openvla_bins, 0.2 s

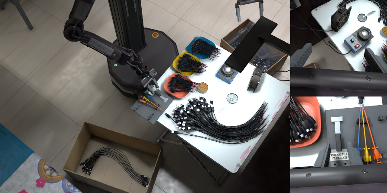R 53 -41 1963, 47 66 58, -62 72 -32, 34. L 554 -419 1857, 19 92 34, -98 21 -3, 110. Base. Camera 1794, -7 -44 -89

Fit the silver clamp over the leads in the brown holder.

128 128 128 128 128 128 78 128 128 128 128 128 128 255 128 128 128
